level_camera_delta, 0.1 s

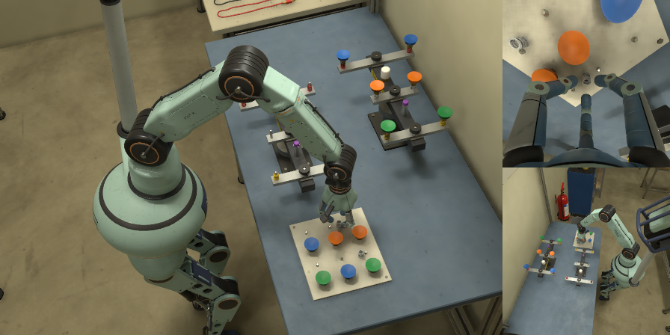R 105 1545 1037, 0 100 0, -49 0 87, 30, tips 0 -23 146, 20 11 147, -20 11 146. Base. Camera 1597, -7 78 62, 100 9 0

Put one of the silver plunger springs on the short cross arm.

R500514500500500500500t500500500i500500500m500500500 B500500500
